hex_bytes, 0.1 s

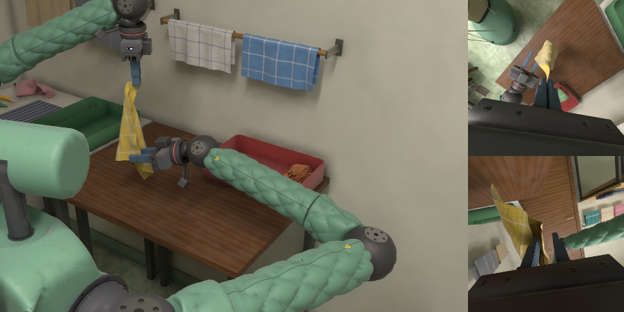R -260 725 1311, -92 24 31, -32 0 -95, 26. L -252 521 1356, 0 100 0, 1 0 100, 2. Camera 903, 1 48 88, 100 -2 0

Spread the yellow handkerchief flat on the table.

800800800800800800D47800800800800800800F90
